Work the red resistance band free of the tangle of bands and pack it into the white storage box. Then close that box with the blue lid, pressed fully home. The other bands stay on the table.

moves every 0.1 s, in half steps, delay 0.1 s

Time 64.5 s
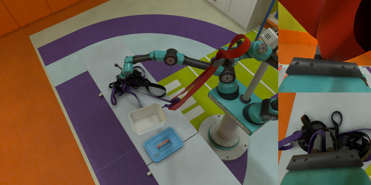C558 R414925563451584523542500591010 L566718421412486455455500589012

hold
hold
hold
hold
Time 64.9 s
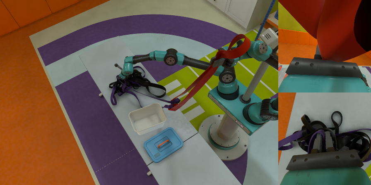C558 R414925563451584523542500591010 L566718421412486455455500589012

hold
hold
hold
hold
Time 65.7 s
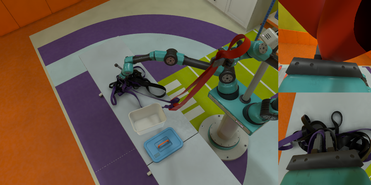C558 R414925563451584523542500591010 L566718421412486455455500589012

hold
hold
hold
hold
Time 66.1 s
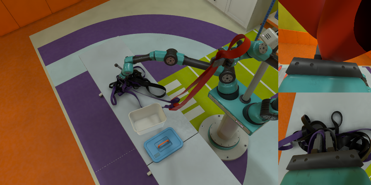C558 R414925563451584523542500591010 L566718421412486455455500589012

hold
hold
hold
hold
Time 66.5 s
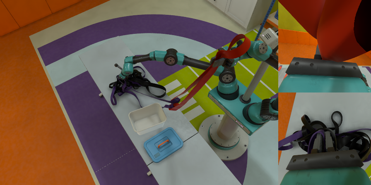C558 R414925563451584523542500591010 L566718421412486455455500589012

hold
hold
hold
hold
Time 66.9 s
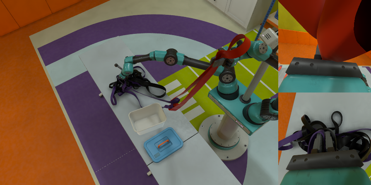C558 R414925563451584523542500591010 L566718421412486455455500589012

hold
hold
hold
hold
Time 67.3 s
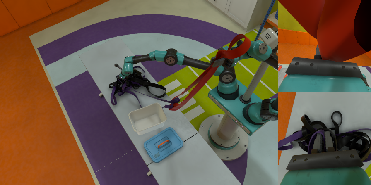C558 R414925563451584523542500591010 L566718421412486455455500589012

hold
hold
hold
hold
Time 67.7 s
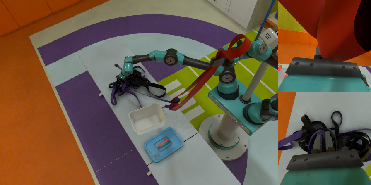C558 R414925563451584523542500591010 L566718421412486455455500589012

hold
hold
hold
hold
hold
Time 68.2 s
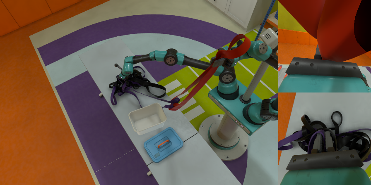C558 R414925563451584523542500591010 L566718421412486455455500589012

hold
hold
hold
hold
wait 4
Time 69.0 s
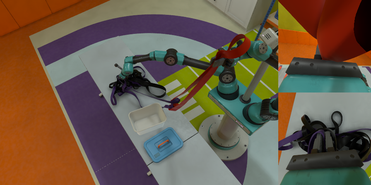C558 R414925563451584523542500591010 L566718421412486455455500589012

hold
hold
hold
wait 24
R509502502 L515484501498496500500
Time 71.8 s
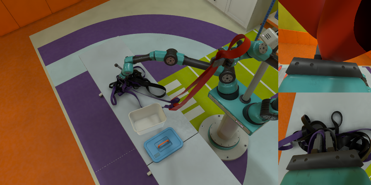C558 R414925563451584523542500591010 L566718421412486455455500589012

R520506506500500500500 L527470503496490503500
R526506507500500498500 L536462505497488505500
R526508505497498496500 L534462505497486505500
R528506506 L538458504497486505500
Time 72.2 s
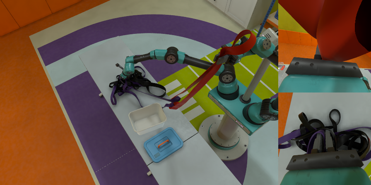C558 R417926564452585523543500590010 L571713422415484450450500586012

R528508506500500498500 L535460503497486505500
R526508505500500498500 L537458501497486505500
R526508507499500496500 L536460499497486505500
R526508509497500496500 L536460497497486505500
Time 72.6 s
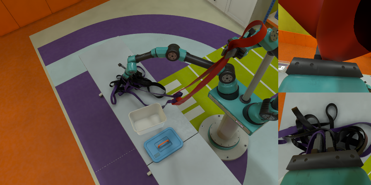C558 R423927565453586521542500591010 L579704422421481442441500581012

R526506507 L533462493497488505500
R526508505500500498500 L527466492497492505500
R523506503499500496500 L525470491497496505500
R513504505 L523474491496498503500
